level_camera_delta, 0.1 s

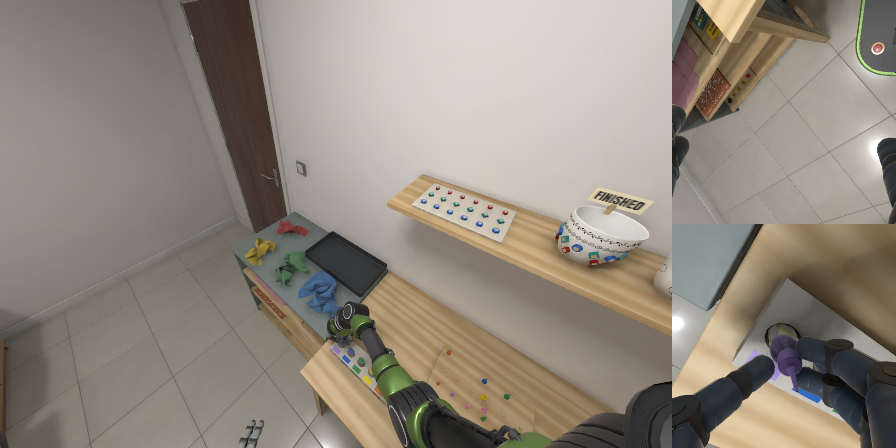R 20 985 403, 9 100 0, 100 -9 -4, 14, tips 0 -15 145, 12 17 146, -12 14 146. L -217 833 42, 3 88 48, -4 48 -88, 126, tips 0 75 145, 12 -74 147, -12 -74 147. Base. Camera 1844, 0 65 76, 100 0 0

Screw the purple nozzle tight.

R500503501499469502524t500488501i500511500m500512501 L500500499 B500500500
